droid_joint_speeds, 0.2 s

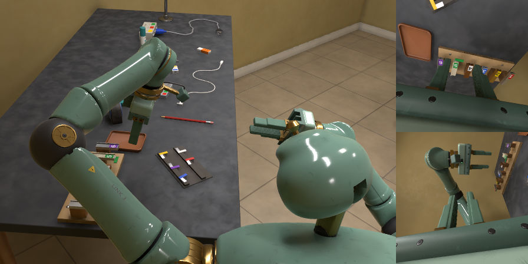R joints 88 12 -39 109 -88 49 35, 533 102 184, -12 98 18, 26 20 -94, 18. L joints 9 131 40 98 -112 132 -109, 539 393 133, 0 26 -97, -100 -1 0, 40. Torso joints 32. Camera -227 207 685, 82 3 -57, 7 -100 4

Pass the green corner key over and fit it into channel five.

done
